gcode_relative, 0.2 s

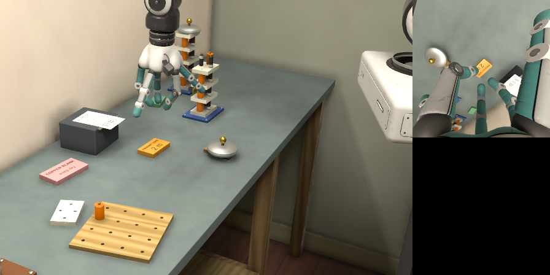R 622 -141 164, 2 -1 -100, 81 -59 2, 28, tips 0 -22 147, 112 -36 130, 13 18 147, -13 18 147, -113 -37 129. Camera 437 1116 673, 5 -90 -43, -100 -8 5

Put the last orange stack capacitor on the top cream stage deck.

G91 G1 X12.7 Y45.0 Z-10.5 A0.1 B0.5 C-0.1 S28.5
